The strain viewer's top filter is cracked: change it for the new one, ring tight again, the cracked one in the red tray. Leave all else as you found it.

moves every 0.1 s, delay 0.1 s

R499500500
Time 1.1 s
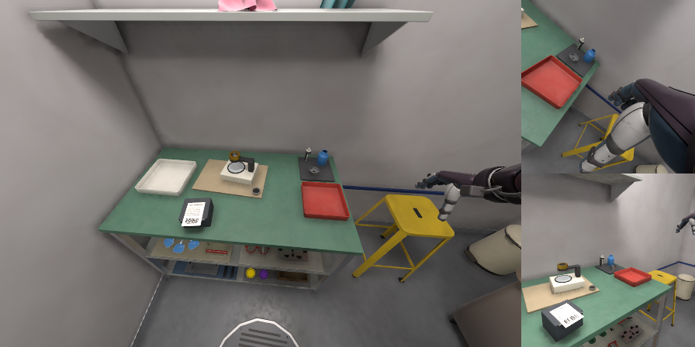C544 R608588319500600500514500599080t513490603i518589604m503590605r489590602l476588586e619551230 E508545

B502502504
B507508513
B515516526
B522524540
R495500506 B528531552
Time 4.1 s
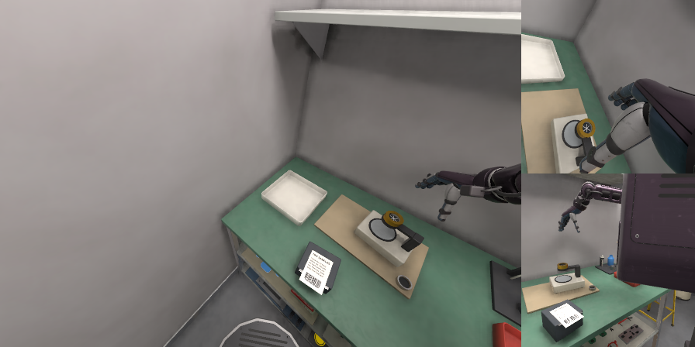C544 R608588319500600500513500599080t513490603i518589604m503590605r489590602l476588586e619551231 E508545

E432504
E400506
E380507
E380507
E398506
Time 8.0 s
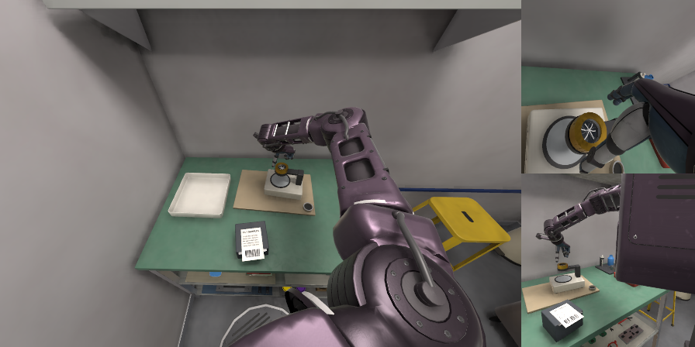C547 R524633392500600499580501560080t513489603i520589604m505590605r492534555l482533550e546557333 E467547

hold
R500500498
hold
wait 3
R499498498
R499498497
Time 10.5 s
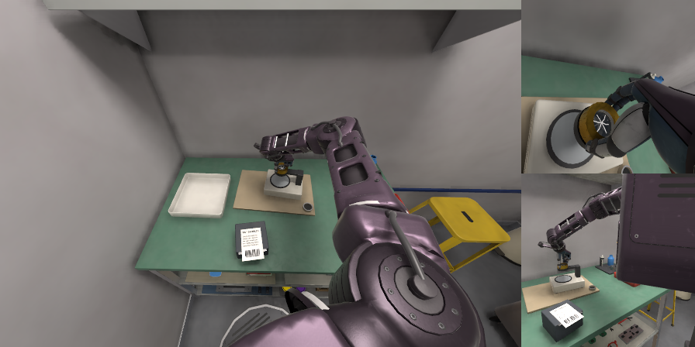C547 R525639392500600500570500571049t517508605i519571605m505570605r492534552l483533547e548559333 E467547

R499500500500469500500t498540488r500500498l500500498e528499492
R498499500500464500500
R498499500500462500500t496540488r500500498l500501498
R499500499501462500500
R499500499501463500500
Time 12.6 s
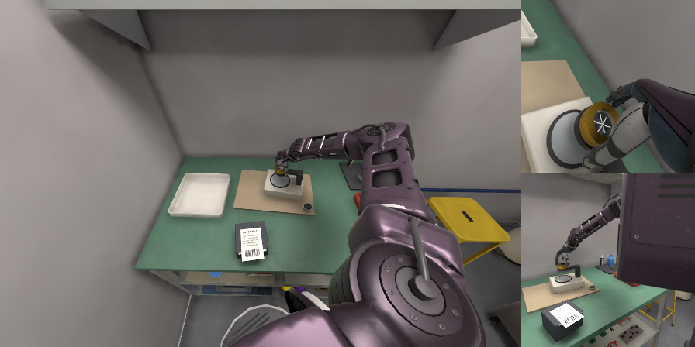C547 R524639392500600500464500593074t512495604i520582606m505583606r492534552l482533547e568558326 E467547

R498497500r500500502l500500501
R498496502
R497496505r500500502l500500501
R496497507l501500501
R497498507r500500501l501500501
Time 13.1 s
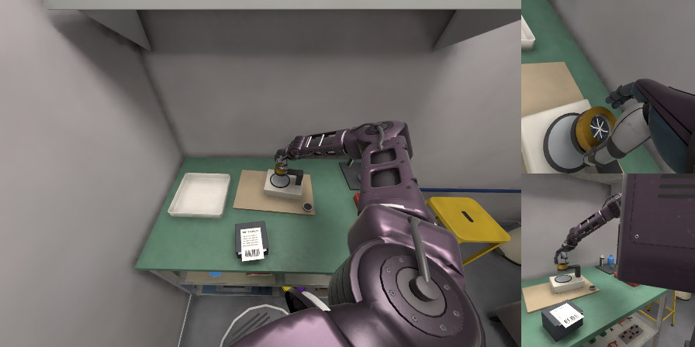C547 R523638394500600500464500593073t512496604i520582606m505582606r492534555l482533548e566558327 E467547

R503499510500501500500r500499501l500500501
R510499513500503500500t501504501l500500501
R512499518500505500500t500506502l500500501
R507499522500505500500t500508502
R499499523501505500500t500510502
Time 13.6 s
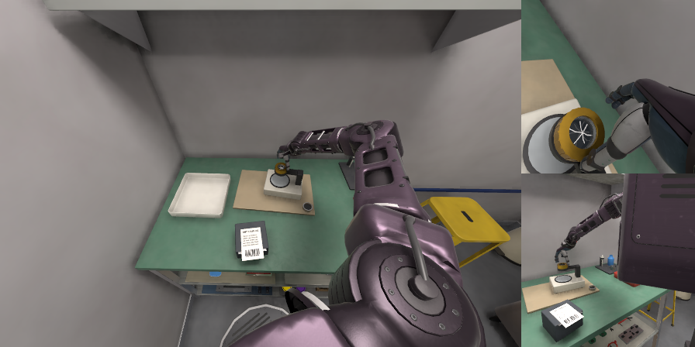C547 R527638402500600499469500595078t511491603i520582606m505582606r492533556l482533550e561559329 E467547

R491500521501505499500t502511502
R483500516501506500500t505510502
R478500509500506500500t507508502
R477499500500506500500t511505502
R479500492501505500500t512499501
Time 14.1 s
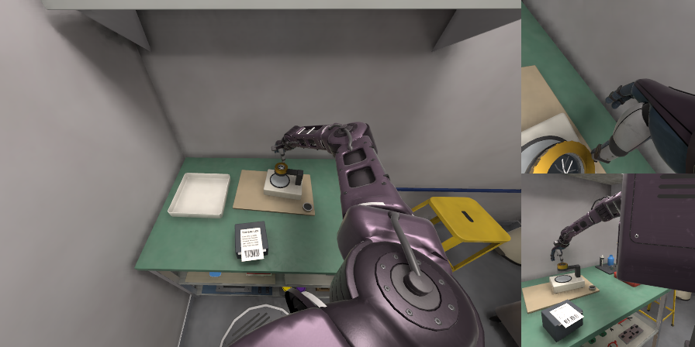C547 R521638408500600499477501597062t509506606i520582606m505582606r492533556l482533550e551562331 E467547

R484500484501505500500t510495500e503495500
R490500479500505500500t505492499e510496498
R499499477500506500500t502490499
R506499477500505500500t498489498
R514499480500505500500t496491498
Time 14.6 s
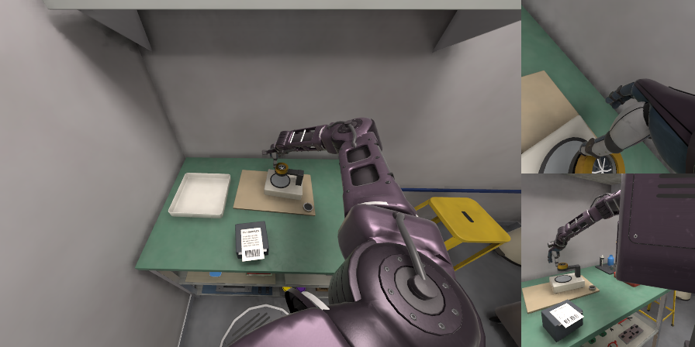C547 R517638400500600500486500599068t521501605i520582606m505582606r492533556l482533550e557559331 E467547

R519500484500505500500t494492498
R523500493500505500500t492495499
R525499500500505500500t491498500
R522499509500505500500t490502500
R518499515500505500500t492505501
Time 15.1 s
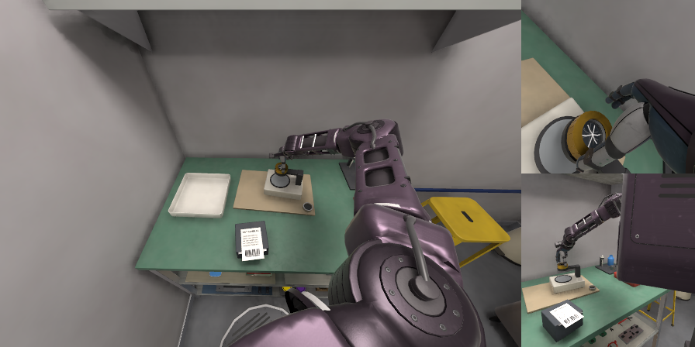C547 R528638398500600500496500600080t511489603i520582606m505582606r492533556l482533550e563558328 E467547

R510499520500504500500t495508501
R502499521500504500500t498508502
R493499520500505500500t501509502
R486499516500505499500t504508502
R481499510501505499500t507506502
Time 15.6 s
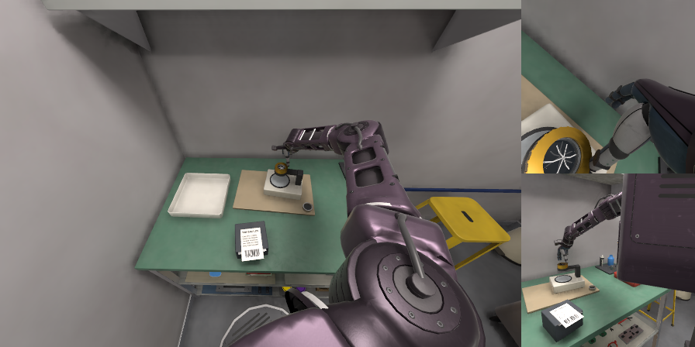C547 R529638407500600499503501600071t503498603i520582606m505582606r492533556l482533550e555561331 E467547

R478500503501505500500t511503501
R478501494501506500500t513499501
R480501486500506500500t513494500
R487502480500505500500t509491500
R495501476500505500500t505488499
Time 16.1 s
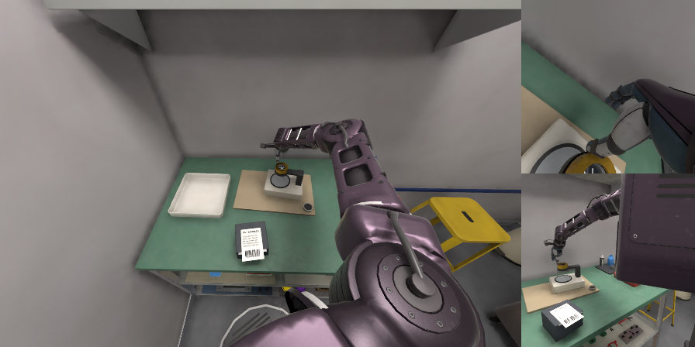C547 R520637405500600500511500599063t518505605i520582606m505582606r492533556l482533550e551560332 E467547

R504500475500505500500t500488498e519498495
R511500477500505500500t497490498
R518500483500505500500t495493499
R522499489500505500500t494495499
R524499497500505500500t492499500
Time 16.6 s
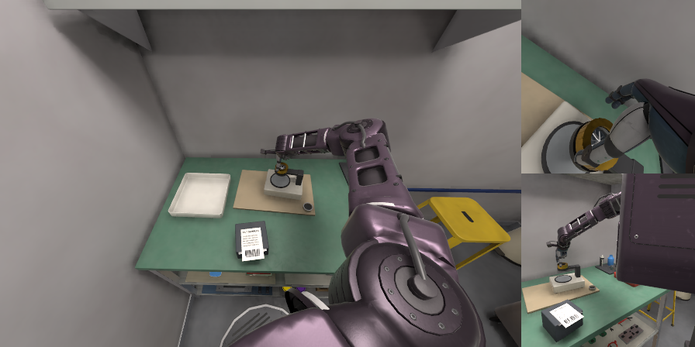C547 R526638396500600500521500598079t520490603i520582606m505582606r492533556l482533550e560559329 E467547

R523499505500504500500t491503501
R519499513500504500500t492506501
R513500518500505500500t495509502
R504500521500505499500t498510502
R496499520500505499500t502509502
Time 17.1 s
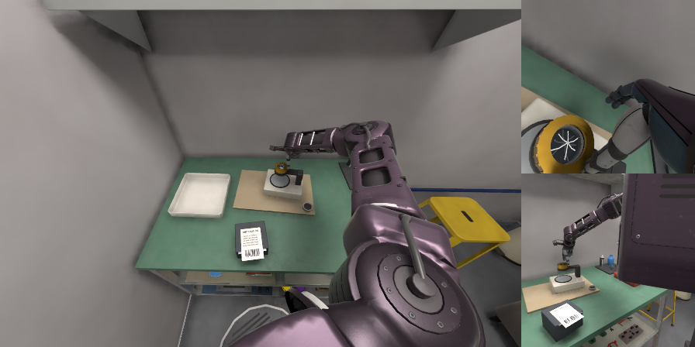C547 R534638402500600500528500596077t506492603i520582606m505582606r492533556l482533550e559560330 E467547

R488499517501505500500t505509502
R481499512501505500500t508506502
R477500505501505500500t511503502
R475501498500505500500t512498501
R479501489500505500500t511493500
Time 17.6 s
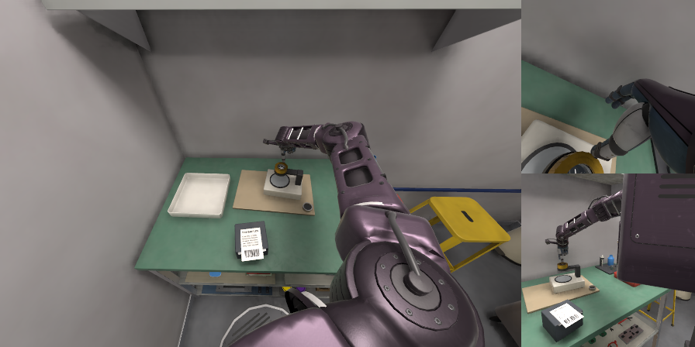C547 R527637407500600500536500593060t511508606i520582606m505582606r492533556l482533550e548562332 E467547

R484500481500506500500t507489499
R493500476501506500500t503487498
R501499475501505500500t498488498
R509500477500504500500t496491498
R515500480500504500500t494493499
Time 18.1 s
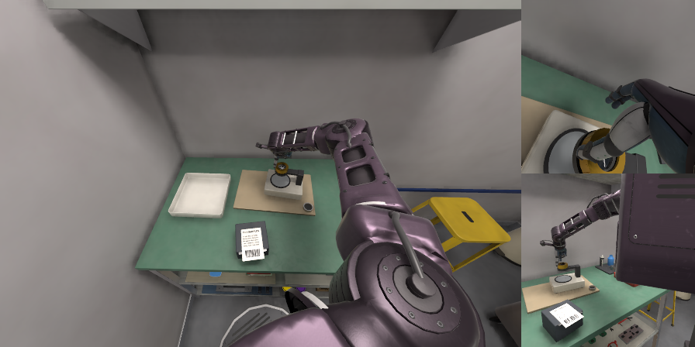C547 R524637398500600500545500589075t521494604i520582606m505582606r492533556l482533550e553560332 E467547

R520499487500505500500t493497500
R523499493499505500500t492501500
R515500491t492505501
R502500486500501500500t494507501
R486501488t498506501
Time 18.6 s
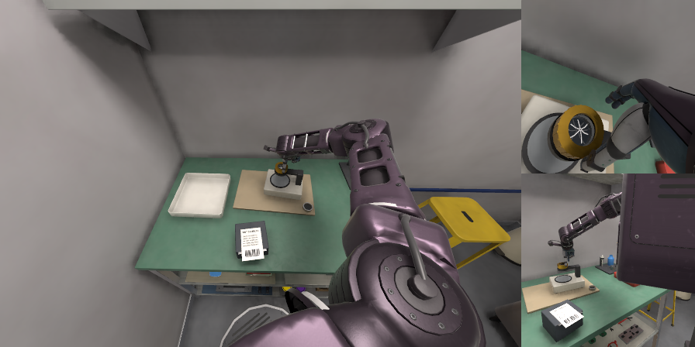C547 R531638392499600500550500587076t511493604i520582606m505582606r492533556l482533550e560559329 E467547

R476503496t501504501e483500506
R477503501t502502501
hold
Rt501500500
hold
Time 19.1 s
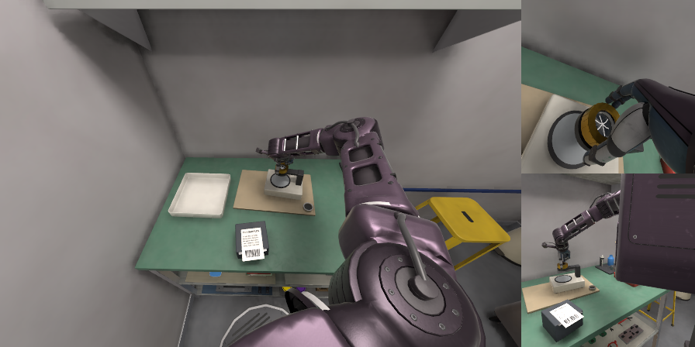C547 R525639392500600500550500586072t512497605i520582606m505582606r492533556l482533550e555559331 E467547

hold
Rt500509500i500492500m500491500
Rt500512500i500489500m500489500
Rt500512500i500490500m500489500
Rt500511500i500490500m500488500
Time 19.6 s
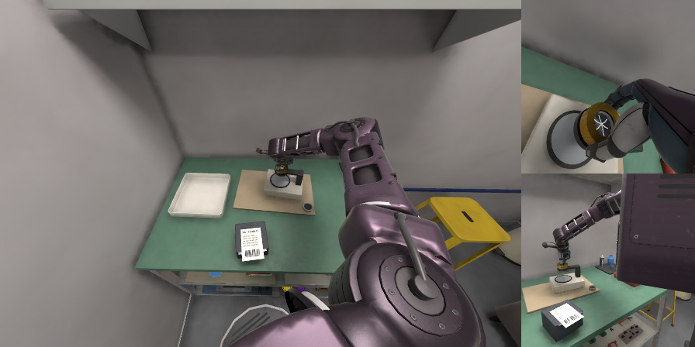C547 R524639392500600500550500587054t512506605i520573606m505573606r492533556l482533550e555559331 E467547

Rt501503500i500500499m500499499
Rt501514499i500496499m500495498r500501498l500500499
Rt502525496i499491499m500490497r500500497l501500498
Rt502528495i499488499m500487497
R500498499t502529494i499485499m500484497r500500498l501500498
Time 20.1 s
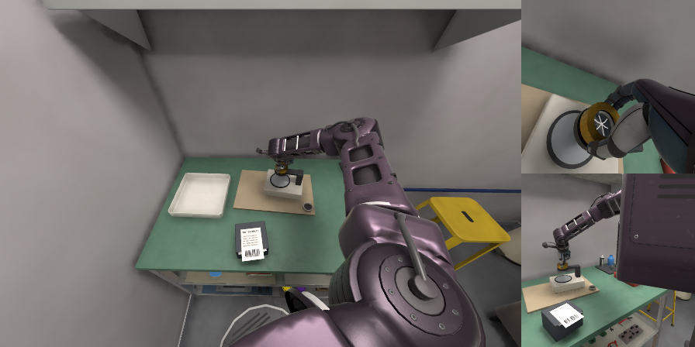C547 R524639392500600500550500587051t513508604i520572605m505572605r492534553l483533548e555559331 E467547

Rr500500498l500500498
R500498499500497500500r500500498
R500499499500489499500r500500498l500500498
R500499499500479499500
R500499499500471500500r500500498l500501498
R500498498500467501500
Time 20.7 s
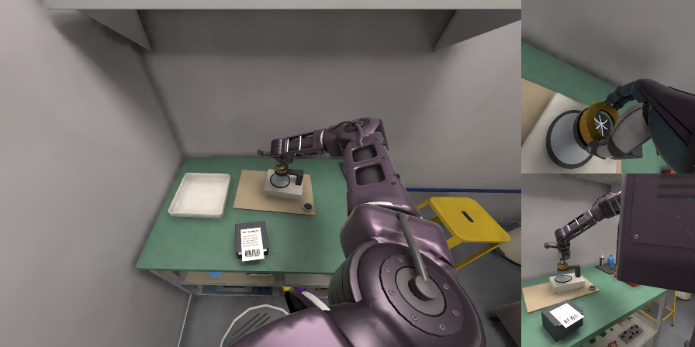C547 R525639392501600500532500595050t513508604i521571605m505571605r492534550l482533545e560558329 E467547

R500497498500465501500
R499496499500465500500r500501499l500501499e519501491
R499496499500465500500
R500496499500470500500
R500497499501482501500r500501499l500501499
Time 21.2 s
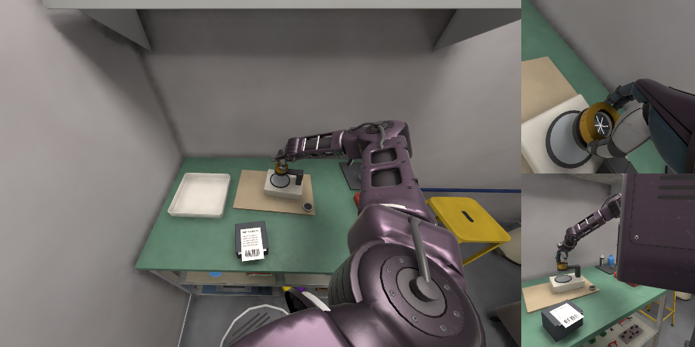C547 R524637392501600499473501596050t513508604i521571605m505571605r492534548l482535543e568557326 E467547

hold
hold
hold
R500496498r499501499
R500493498
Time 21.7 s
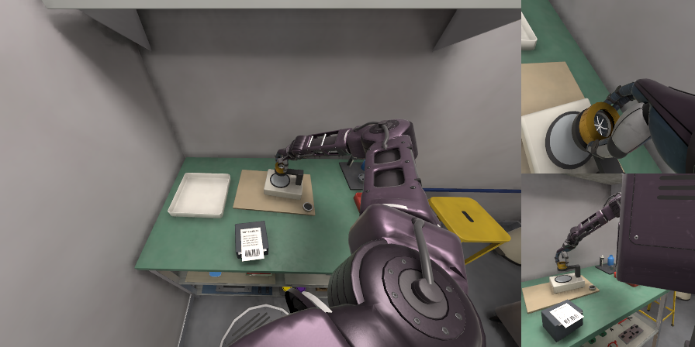C547 R524637392500600500463500593050t513508604i521571605m505571605r492535547l482535543e568556326 E467547

R499489499
R497486498
R486484493
R473486488500501499500
R456490482500502499500
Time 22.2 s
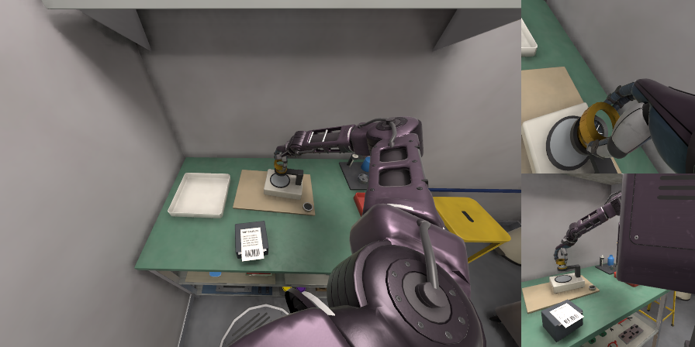C547 R520631390500600500464500593050t513508604i521571605m505571605r491536547l482535542e569554325 E467547

R445496478500502500500
R441506476500502500500
R444517478
R455534482500501500500
R468548487
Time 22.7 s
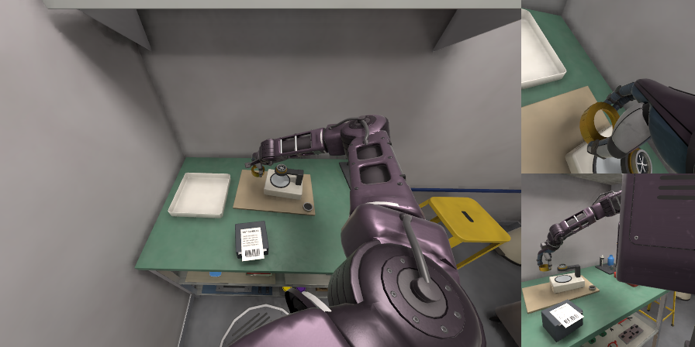C547 R494637380501600500467500594050t513508604i521571605m505571605r491536547l482535542e554559331 E467547

R483558491
R493560495
R499555497
R501546499
R501534499
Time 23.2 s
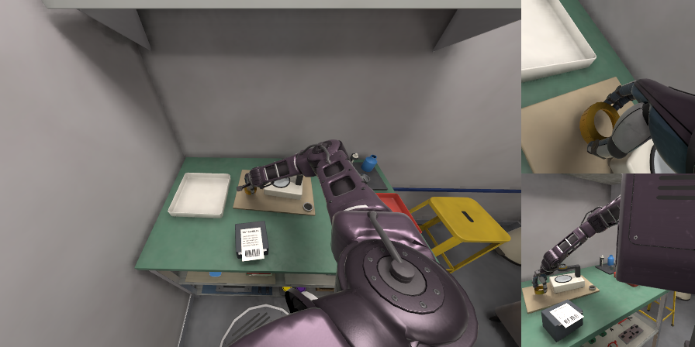C547 R489665378500600500467500594050t513508604i521571605m505571605r491536547l482535542e542577330 E467547

R501522499
R501511499
hold
hold
Ri497485498
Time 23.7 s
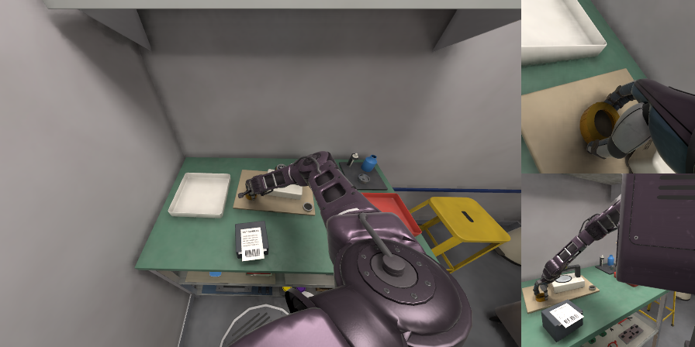C547 R489671378500600500467500594050t513508604i521571605m505571605r491536547l482535542e539581329 E467547

hold
hold
R500500500
hold
hold
